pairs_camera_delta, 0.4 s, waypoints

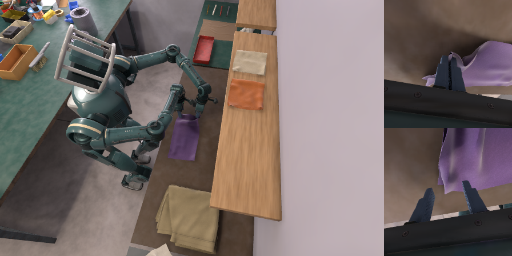R -70 -102 1359, 7 55 83, -17 83 -54, 50. L 34 -80 1326, -17 64 75, -17 73 -66, 2. Base. Camera 1929, 0 -53 -85

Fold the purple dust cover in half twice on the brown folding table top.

R: position x=+1 y=-3 z=+3 rotation rx=+0.6 ry=-0.1 rz=+0.1 | L: position x=+0 y=-1 z=+0 rotation rx=-0.8 ry=-0.4 rz=+0.2 grip=-2 | base forward=+0 left=+0 turn_left=+0.0
